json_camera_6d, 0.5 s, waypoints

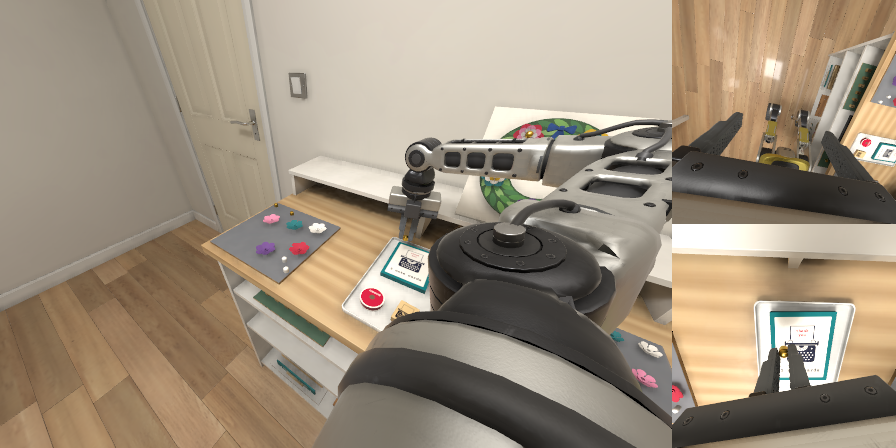R 183 27 597, 0 82 57, 95 19 -26, 13. L -349 32 46, 0 82 58, 56 -48 68, 110. Base. Head -56 35. Camera 448, 0 -82 -57
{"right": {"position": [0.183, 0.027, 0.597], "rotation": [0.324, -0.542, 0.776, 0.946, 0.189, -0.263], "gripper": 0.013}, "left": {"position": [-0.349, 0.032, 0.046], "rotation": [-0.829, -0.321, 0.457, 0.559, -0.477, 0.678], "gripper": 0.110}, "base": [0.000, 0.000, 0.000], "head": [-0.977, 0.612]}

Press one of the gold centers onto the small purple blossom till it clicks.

{"right": {"position": [0.183, 0.027, 0.597], "rotation": [0.324, -0.542, 0.776, 0.946, 0.189, -0.263], "gripper": 0.000}, "left": {"position": [-0.349, 0.032, 0.047], "rotation": [-0.829, -0.321, 0.457, 0.559, -0.477, 0.678], "gripper": 0.110}, "base": [-0.162, 0.000, 0.000], "head": [-0.976, 0.612]}
